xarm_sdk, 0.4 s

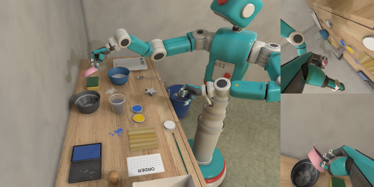R 489 -429 229, 50 0 -87, 39 -89 22, 0, tips 10 27 81, 16 35 83, 4 36 82, -7 28 37, -14 27 34. L 378 -77 141, 81 -41 -41, 45 89 0, 41, tips 10 4 82, 10 -66 83, 4 -28 49, -7 -26 44, -14 -25 40. Camera 944 151 618, -64 -48 -60, -60 80 -1
right.set_servo_cartesian([488.6, -429.3, 228.6, 165.5, -26.6, 30.3])
right.set_gripper_position(0)
right.move_thumb(9.7, 26.9, 81.4)
right.move_index(15.6, 35.1, 82.7)
right.move_middle(4.2, 35.5, 82.0)
right.move_ring(-7.1, 28.2, 36.8)
right.move_little(-14.3, 27.4, 34.0)
left.set_servo_cartesian([378.2, -76.5, 141.3, 179.8, 66.0, 152.8])
left.set_gripper_position(553)
left.move_thumb(10.0, 3.9, 82.4)
left.move_index(9.8, -66.0, 82.8)
left.move_middle(3.7, -28.5, 48.6)
left.move_ring(-6.7, -26.5, 44.1)
left.move_little(-14.0, -25.4, 39.7)

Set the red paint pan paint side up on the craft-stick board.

right.set_servo_cartesian([489.2, -429.3, 196.5, 165.4, -26.6, 30.3])
right.move_thumb(14.1, 55.1, 63.3)
right.move_index(11.6, 16.2, 71.5)
right.move_middle(3.3, 21.8, 72.4)
right.move_ring(-7.2, 28.3, 36.5)
right.move_little(-14.0, 27.5, 34.2)
left.set_servo_cartesian([378.4, -76.7, 108.7, 179.9, 66.0, 152.8])
left.set_gripper_position(551)
left.move_thumb(10.0, 4.0, 82.4)
left.move_index(9.8, -66.3, 83.1)
left.move_middle(3.7, -28.5, 48.5)
left.move_little(-13.7, -25.5, 39.8)
